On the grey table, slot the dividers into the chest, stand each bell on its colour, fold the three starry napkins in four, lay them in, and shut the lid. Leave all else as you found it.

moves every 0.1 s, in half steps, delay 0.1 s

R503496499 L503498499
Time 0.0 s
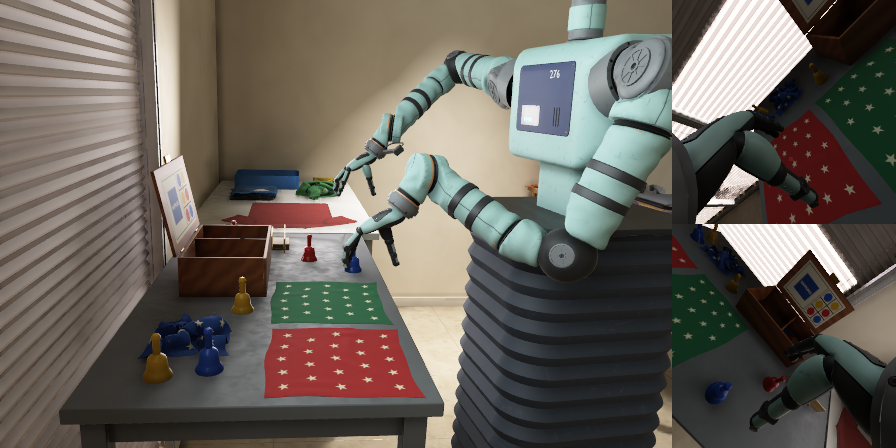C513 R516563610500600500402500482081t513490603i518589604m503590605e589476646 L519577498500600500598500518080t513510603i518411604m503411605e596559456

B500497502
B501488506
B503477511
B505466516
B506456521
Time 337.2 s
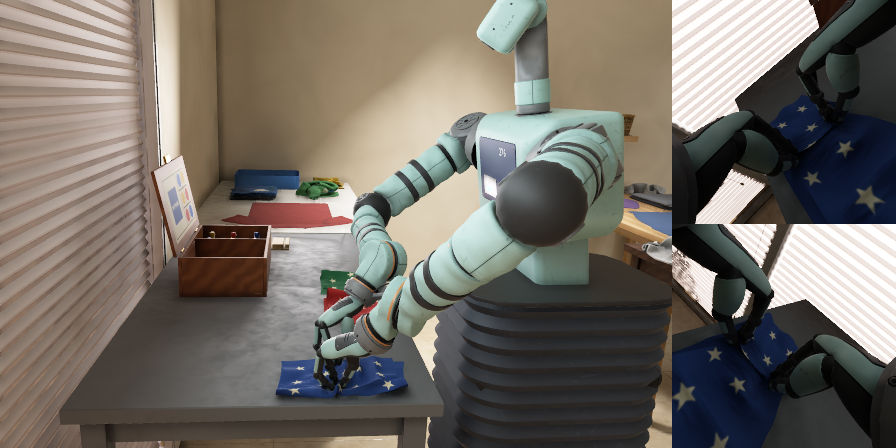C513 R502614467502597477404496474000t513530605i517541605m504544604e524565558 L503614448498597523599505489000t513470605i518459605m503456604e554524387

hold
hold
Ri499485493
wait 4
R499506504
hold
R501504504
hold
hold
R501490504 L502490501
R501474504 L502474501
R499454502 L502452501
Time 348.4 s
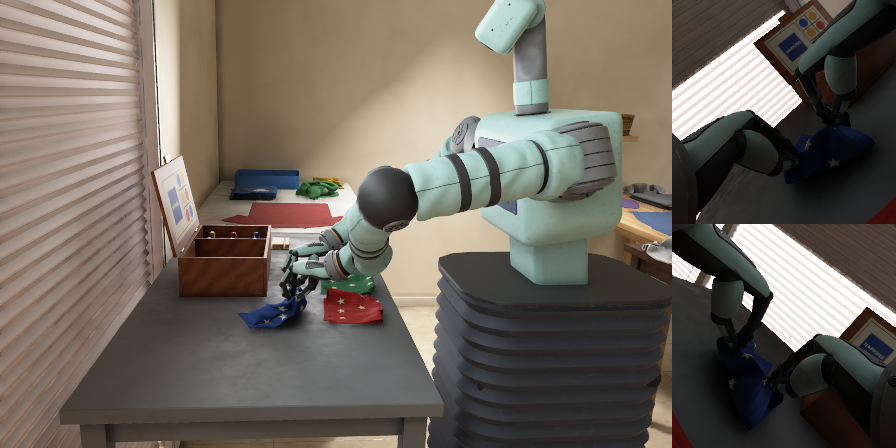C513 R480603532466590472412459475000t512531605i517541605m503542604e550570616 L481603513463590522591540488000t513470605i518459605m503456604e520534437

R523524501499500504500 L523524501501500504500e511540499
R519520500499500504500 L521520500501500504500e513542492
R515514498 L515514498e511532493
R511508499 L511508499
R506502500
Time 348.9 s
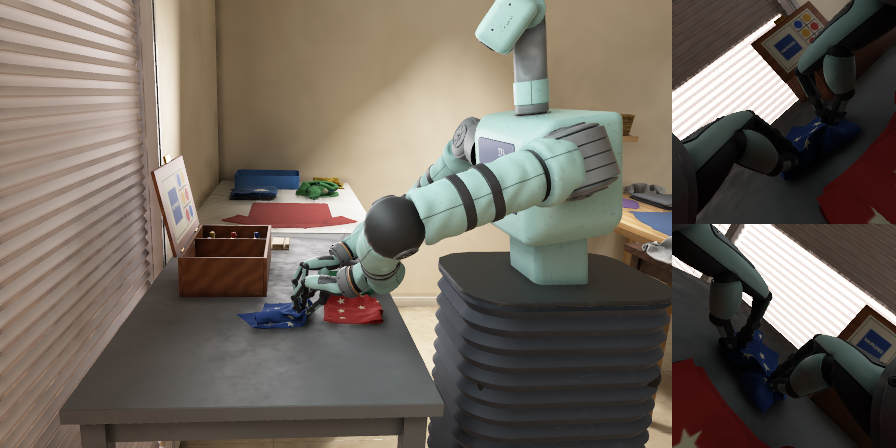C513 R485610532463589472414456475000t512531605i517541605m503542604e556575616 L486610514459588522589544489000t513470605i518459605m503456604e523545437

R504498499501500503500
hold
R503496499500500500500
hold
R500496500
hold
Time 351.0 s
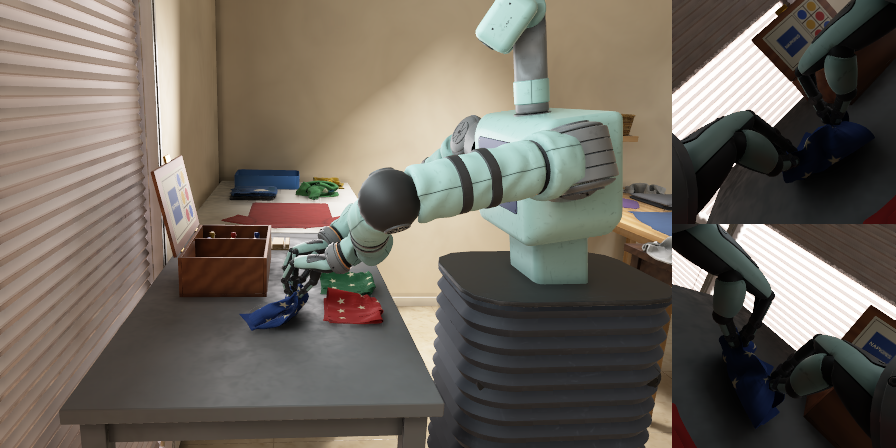C513 R479600531472590467411463473000t512531605i517541605m503542604e547566617 L481598512467593515593535489000t513470605i518459605m503456604e520533436

R469458491491496489500 L471450491489496488500
R468460490487496488500 L469452492485496487500
R468462490485496487500 L467454492485496487500
R466464489485498487500 L467454492485496487500
R464466487485498487500 L468454490485496487500
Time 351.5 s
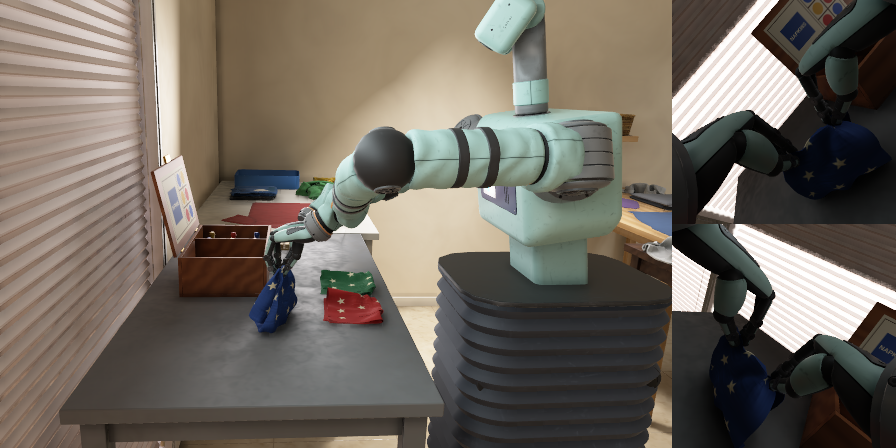C513 R469588528485588456408471474000t512531605i517541605m503542604e535554616 L471585510479598502597522490000t513470605i518459605m503456604e518516439

R464466487485496487500e466460487 L466454489485498489500e499458523
R464468487485496487500e467460486 L463458491485498489500
R460470488483498488500e470466482 L463460491485496487500
R459476485483500488500 L459466489485498489500
R459482483485500489500 L455472488484500491500
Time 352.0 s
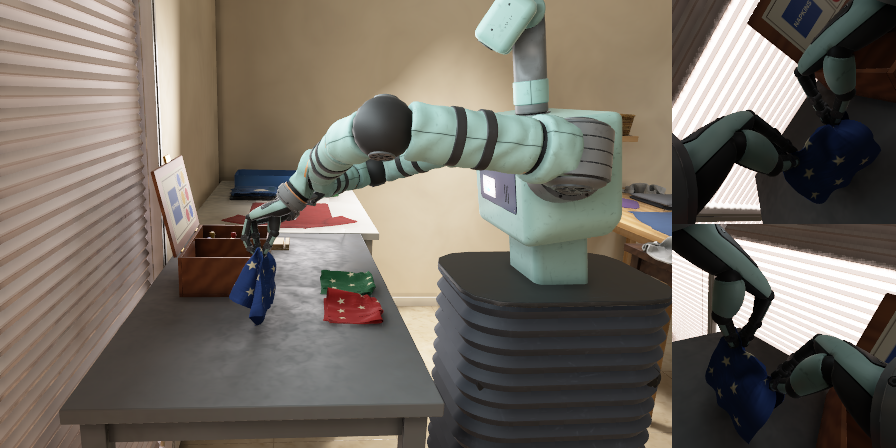C513 R460581524496583444406479475000t512531605i517541605m503542604e529546614 L462575507490599489599509491000t513470605i518459605m503456604e518508444

R457488483486500491500 L452476485484500491500
R457490483484502491500 L452478485484502491500
R461492484486502491500 L458482487486502491500
R467492486487502494500 L464484489487500494500
R479494487491502495500 L475488492491500495500
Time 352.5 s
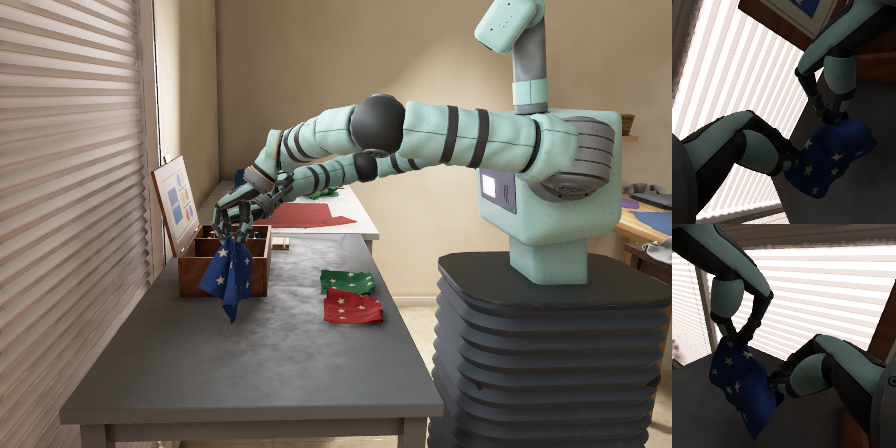C513 R446578519504572431404485478000t512531605i517541605m503542604e521544604 L448569503500596473599497490000t513470605i518459605m503456604e518510457

R488494492495502496500 L487490494494502498500
R495494494496500499500 L495494494
hold
hold
hold
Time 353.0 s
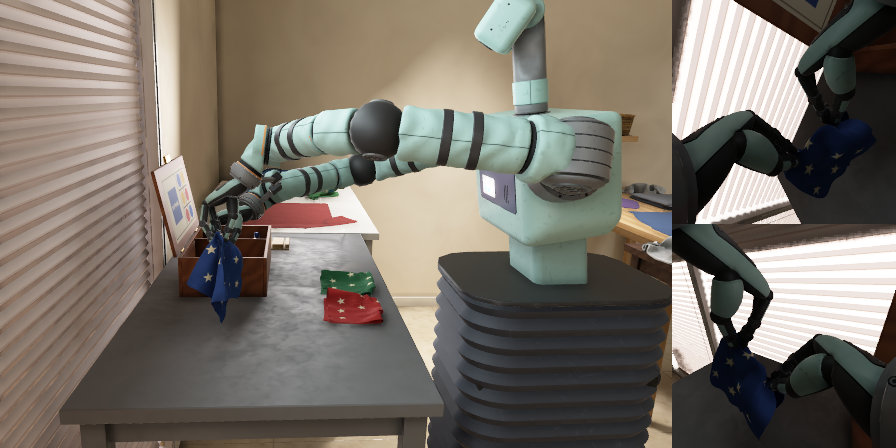C513 R443577518506569428403486479000t512531605i517541605m503542604e520545601 L444568502502595469599495489000t513470605i518459605m503456604e518511459

hold
hold
R504496499
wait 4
L505496497
hold
hold
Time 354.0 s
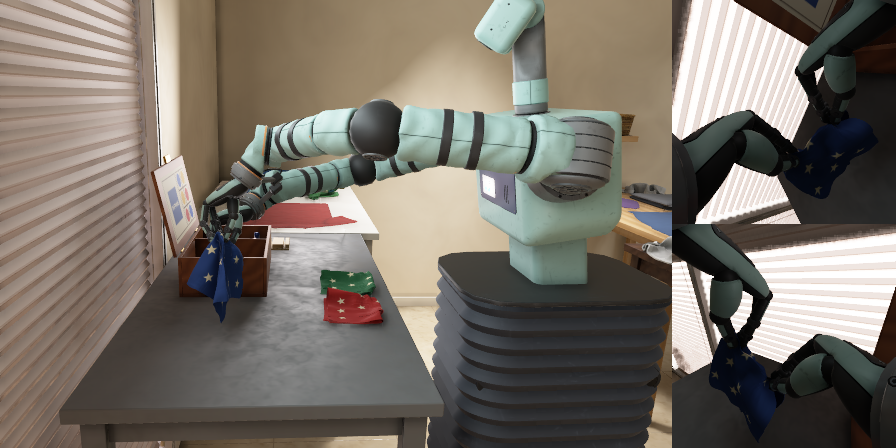C513 R443577518506569428403486479000t512531605i517541605m503542604e520545602 L445568502502595469599495489000t513470605i518459605m503456604e518511459

hold
hold
hold
hold
hold
hold
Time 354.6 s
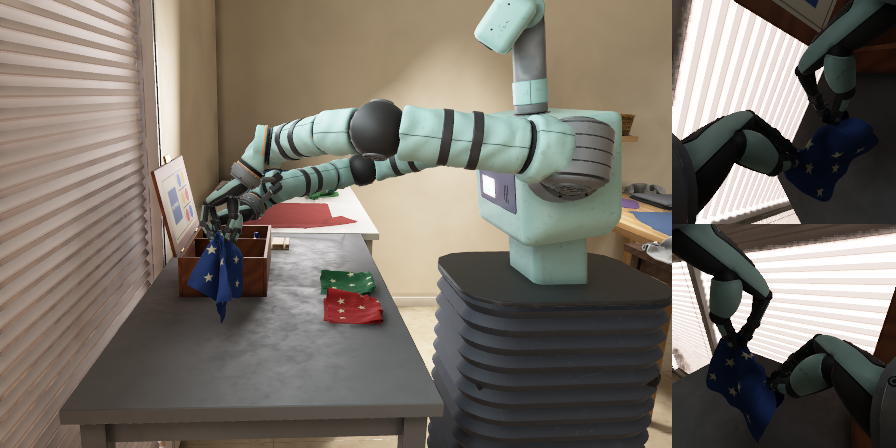C513 R443577518506569428403486479000t512531605i517541605m503542604e520545602 L445568502502595469599495489000t513470605i518459605m503456604e518510459

hold
hold
hold
hold
hold
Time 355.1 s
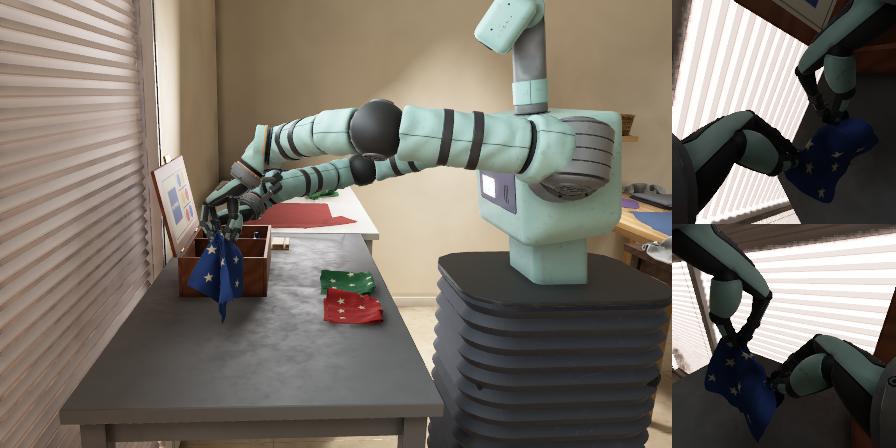C513 R443577518506569428403486479000t512531605i517541605m503542604e520545602 L445568502502595469599495489000t513470605i518459605m503456604e518510459

hold
L503494497t502481493i498514494m501503499
L504490495t501492496i500502498m500496500
L504486493t500507499i500485501m500486501
L505486491t500514500i500479501m500482501
L505488491t500517501i499479500
L504490495t500511501i499488499
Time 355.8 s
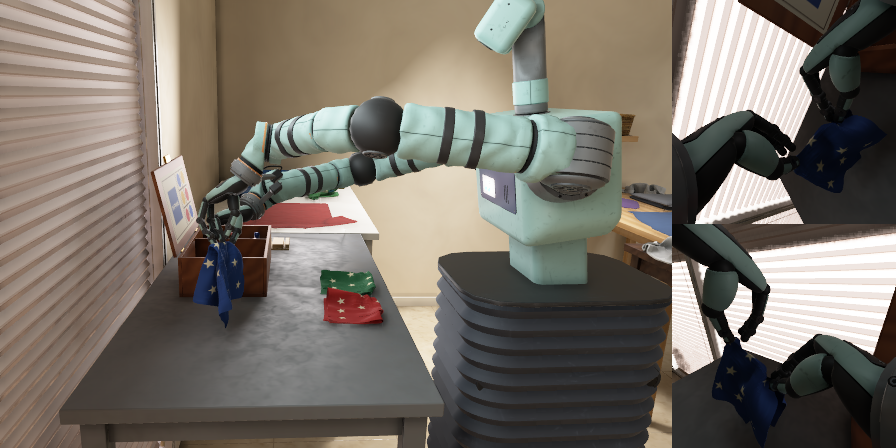C513 R443577518506569428403486479000t512531605i517541605m503542604e520545601 L445565501502595469599495489022t513478604i518444606m503441605e518509457

L503494497t500504500i500496499
hold
hold
hold
hold
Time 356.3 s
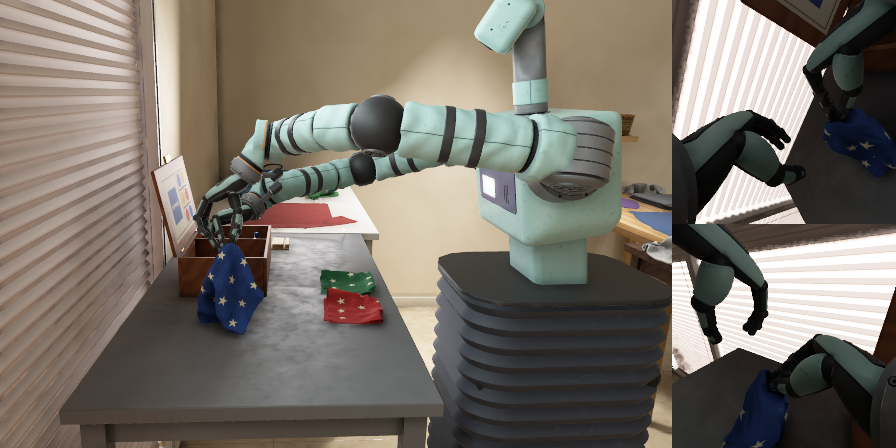C513 R443577518506569428403486479000t512531605i517541605m503542604e520545602 L445565501502595469599495489035t513484604i518437605m504437606e518509457

R505486497 L504488487
R507476498 L504476474
R513464493 L507466458
R518456489502500501500 L512462447
R519462487511502499500 L520470441504500501500e509474438
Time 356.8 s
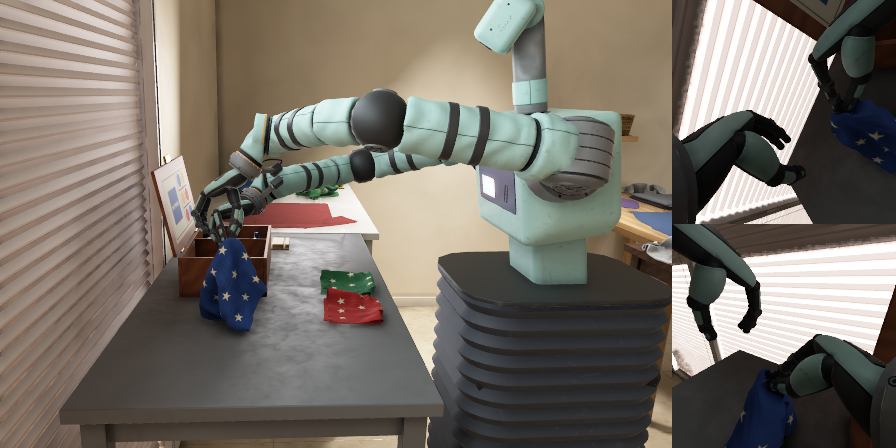C513 R445572517506569428403486479000t512531605i517541605m503542604e520540604 L445560494501595469599495489035t513484604i518437605m504437606e518504448

R518470483520504498500 L528482437508500502500e515476425
R519468479523504499500 L535492433511502504500
R522464475523504499500 L541500435513504504500
R525462474523504499500 L545506436513504504500
R525460474523506499500 L545506436513502504500
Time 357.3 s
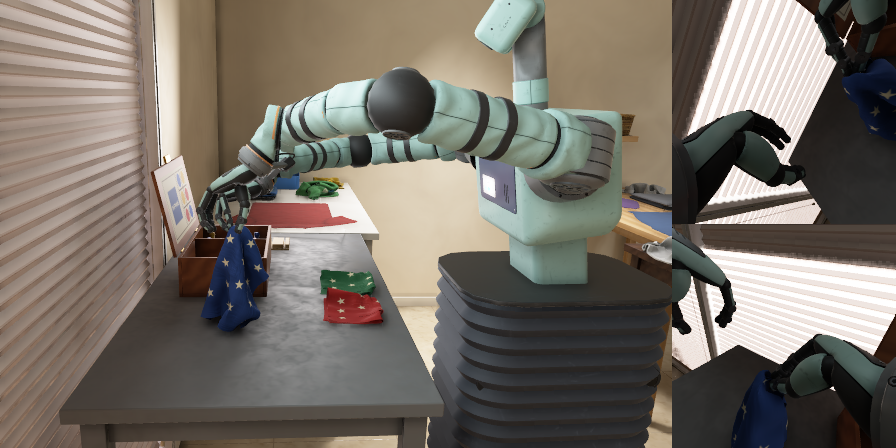C513 R449565513504580440402491480000t512531605i517541605m503542604e517531602 L453557479497597477599499487035t513484604i518437605m504437606e523500428

R525464474523506499500 L545506436515502505500
R522464475523504499500 L545506436515502505500
R522466475523504499500 L544506438513504504500
R523468472523504499500 L542506438513504504500
R523470467517504499500 L542506438513502504500
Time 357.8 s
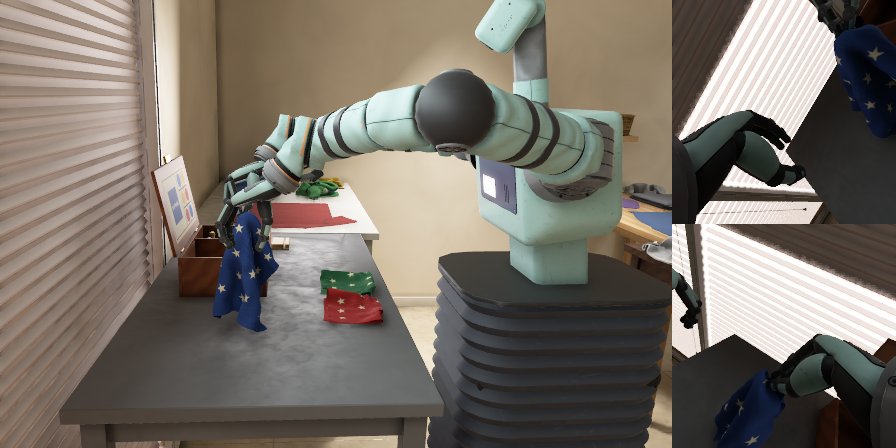C513 R455556507502591459401495484000t512531605i517541605m503542604e513520595 L464560462492599491599507484035t513484604i518437605m504437606e536502404

R524470463511506499500 L542504438513502504500
R525472462509506499500e490468453 L544504438513504506500
R524474457507504498500e491470453 L544506438513504506500
R524476455504504499500 L544506440513504504500e571498461
R524478457504506499500 L542506440513502504500e571494468
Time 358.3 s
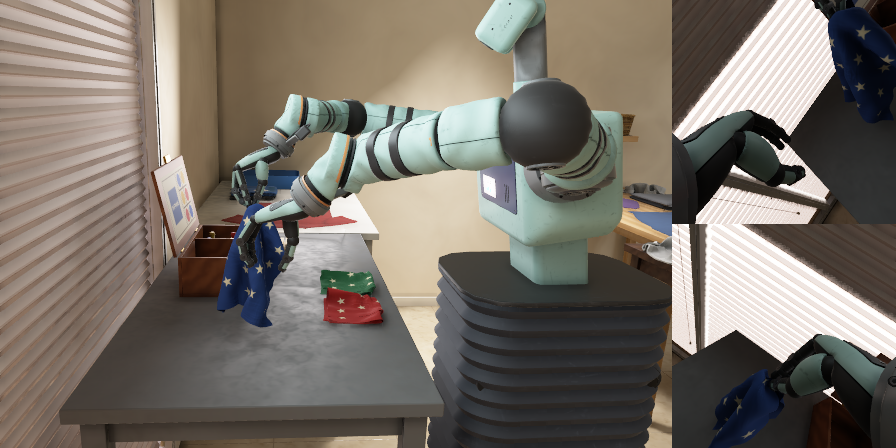C513 R461548495502596471401499488000t512531605i517541605m503542604e510509580 L477563443486599505597515482035t513484604i518437605m504437606e560503385

R520480462504506499500 L538504445513502504500
R518484468504504499500 L533502454511502504500
R513486477503502499500 L525502468508502502500
R510490486503502499500 L516500482504502501500
L508498494
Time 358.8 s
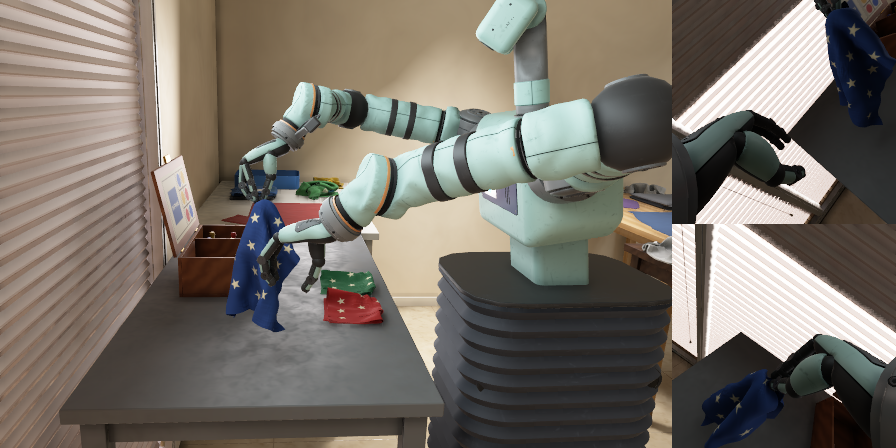C513 R466544486502597474400500492000t512532605i517541605m503542604e509505571 L485564430482597516596521482035t513484604i518437605m504437606e575502380

hold
R501498503
hold
hold
hold
